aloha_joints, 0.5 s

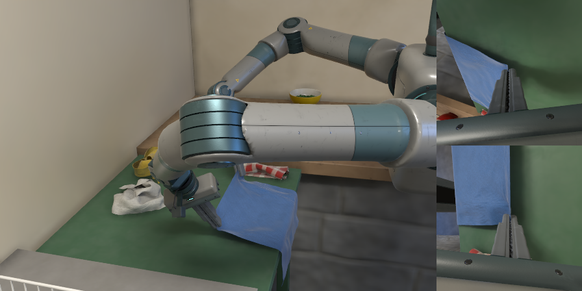R joints 102 37 -122 96 -55 62 -33, 553 -164 55, -30 30 -90, 91 -19 -37, 2. L joints 105 36 -130 100 -43 47 139, 550 123 53, -24 -48 -84, 91 20 -37, 2. Torso joints 745. Base. Camera 241 1066 694, 27 -88 -39, -96 -28 -4
[1.826, 0.628, -2.273, 1.740, -0.743, 0.812, 2.428, 0.02, 1.774, 0.640, -2.137, 1.682, -0.952, 1.085, -0.580, 0.01, 0.745, 0.000, 0.000, 0.000]

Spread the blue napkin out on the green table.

[1.769, 0.553, -2.254, 1.535, -0.712, 0.848, 2.417, 0.00, 1.727, 0.549, -2.136, 1.451, -0.918, 1.115, -0.625, 0.00, 0.744, 0.000, 0.000, 0.000]
